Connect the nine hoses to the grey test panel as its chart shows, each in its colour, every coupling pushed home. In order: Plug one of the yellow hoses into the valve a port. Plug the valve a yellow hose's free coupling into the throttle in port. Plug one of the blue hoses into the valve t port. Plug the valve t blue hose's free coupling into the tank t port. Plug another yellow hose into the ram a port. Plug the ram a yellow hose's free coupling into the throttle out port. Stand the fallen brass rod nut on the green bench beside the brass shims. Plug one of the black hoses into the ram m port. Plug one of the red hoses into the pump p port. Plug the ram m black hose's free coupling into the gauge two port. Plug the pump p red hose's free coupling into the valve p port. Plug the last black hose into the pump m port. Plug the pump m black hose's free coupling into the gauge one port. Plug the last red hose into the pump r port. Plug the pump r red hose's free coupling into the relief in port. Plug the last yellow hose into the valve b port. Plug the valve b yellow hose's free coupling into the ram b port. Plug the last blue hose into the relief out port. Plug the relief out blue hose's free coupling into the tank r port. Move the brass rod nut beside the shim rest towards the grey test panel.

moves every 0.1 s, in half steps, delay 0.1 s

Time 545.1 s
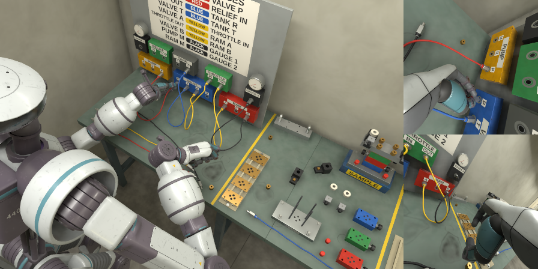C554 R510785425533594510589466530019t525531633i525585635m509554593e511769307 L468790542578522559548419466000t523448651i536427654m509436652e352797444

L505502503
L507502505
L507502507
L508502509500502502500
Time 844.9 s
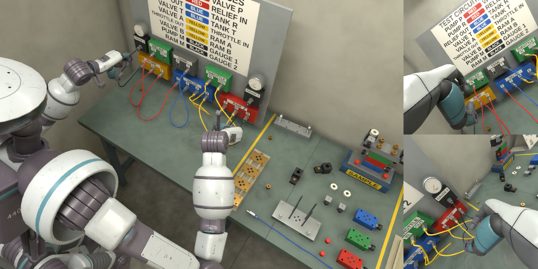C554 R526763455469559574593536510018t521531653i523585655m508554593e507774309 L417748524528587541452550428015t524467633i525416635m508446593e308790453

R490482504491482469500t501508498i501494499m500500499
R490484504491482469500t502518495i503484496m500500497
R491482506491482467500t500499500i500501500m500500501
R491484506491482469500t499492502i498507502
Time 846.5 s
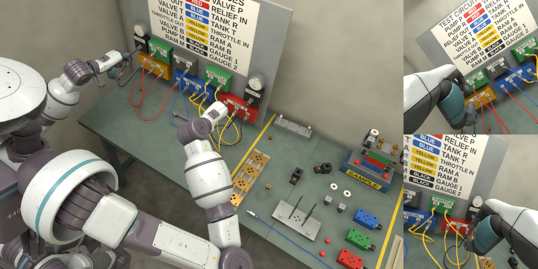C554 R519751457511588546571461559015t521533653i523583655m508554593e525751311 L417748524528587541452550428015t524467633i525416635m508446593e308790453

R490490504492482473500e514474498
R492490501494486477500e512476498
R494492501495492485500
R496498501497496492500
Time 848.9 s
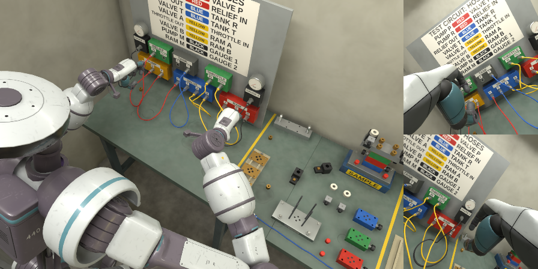C554 R533748444527587542548450572015t521533653i523583655m508554593e546746297 L434748510528587541452550428015t524467633i525416635m508446593e325790439

B498470500
B498468500
B497467500
B497466500
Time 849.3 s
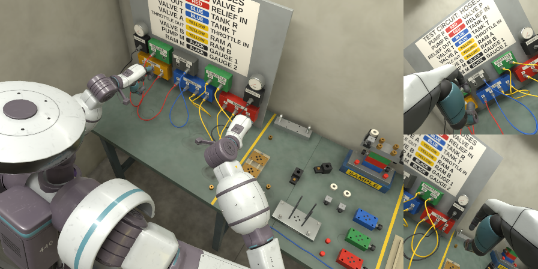C554 R545748435527587542548450572015t521533653i523583655m508554593e556746290 L446748501528587541452550428015t524467633i525416635m508446593e335790431

B497465500
B498464500
B497463500
B497462500
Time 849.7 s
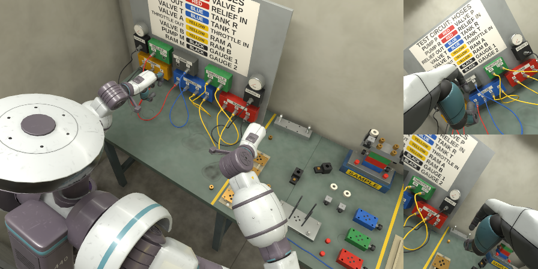C554 R557748425527587542548450572015t521533653i523583655m508554593e568746280 L458748492528587541452550428015t524467633i525416635m508446593e347790422

B497461500
B497460500
B497460500
B497460500
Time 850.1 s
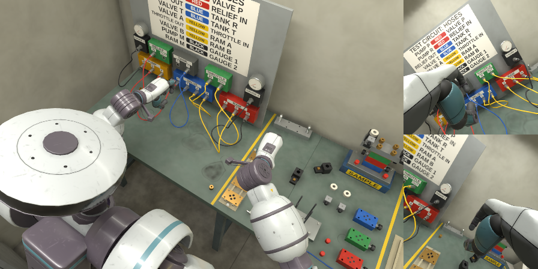C554 R570748415527587542548450572015t521533653i523583655m508554593e581746270 L471748481528587541452550428015t524467633i525416635m508446593e360790412

B497459500
B497459500
B497459500
B497459499
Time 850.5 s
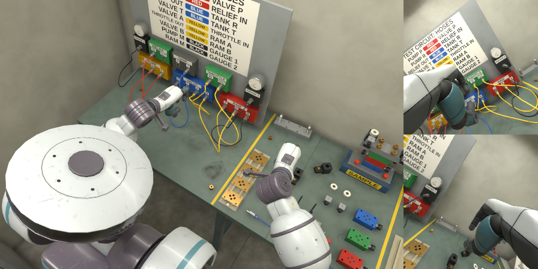C554 R584748404527587542548450572015t521533653i523583655m508554593e595746259 L485748470528587541452550428015t524467633i525416635m508446593e374790401

B497458499
B497459500
B497459500
B496460500
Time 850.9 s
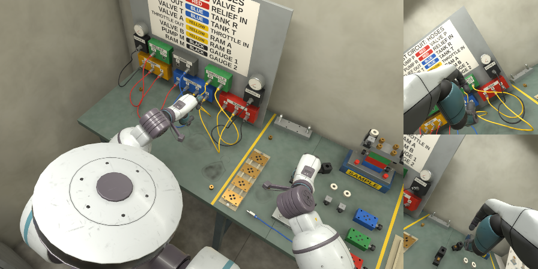C554 R599748393527587542548450572015t521533653i523583655m508554593e609746248 L499748459528587541452550428015t524467633i525416635m508446593e388790390

B497460500
B497461500
B497461500
B497462500
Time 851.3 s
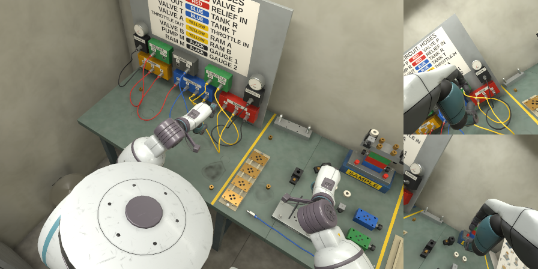C554 R612748382527587542548450572015t521533653i523583655m508554593e622746237 L512748449528587541452550428015t524467633i525416635m508446593e402790379

B497463500
B497464500
B497465500
B498466500
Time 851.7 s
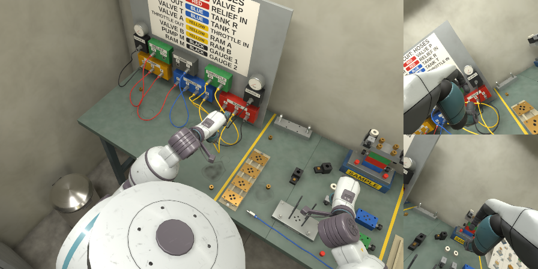C554 R624748372527587542548450572015t521533653i523583655m508554593e635746227 L525748439528587541452550428015t524467633i525416635m508446593e414790369

B498467500
B498469500
B498470500
B498472500
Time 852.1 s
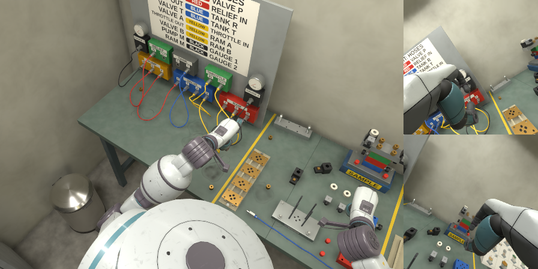C554 R636748363527587542548450572015t521533653i523583655m508554593e646746218 L536748430528587541451550428015t524467633i525416635m508446593e426790360

B497473500
B498475500
B498476500
B498478500
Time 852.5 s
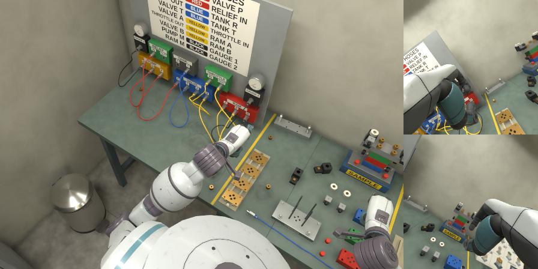C554 R644748356527587542548450572015t521533653i523583655m508554593e655746211 L545748423528587541452550428015t524467633i525416635m508446593e435790353

B498480500
B499482500
B499484500
B499486500
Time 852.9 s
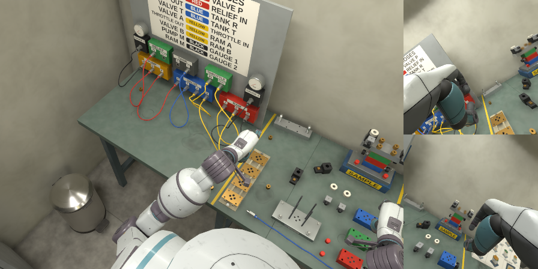C554 R651748351527587542548450572015t521533653i523583655m508554593e662746205 L552748418528587541452550428015t524467633i525416635m508446593e442790347

B499487500
B499489500
B499492500
B500494500
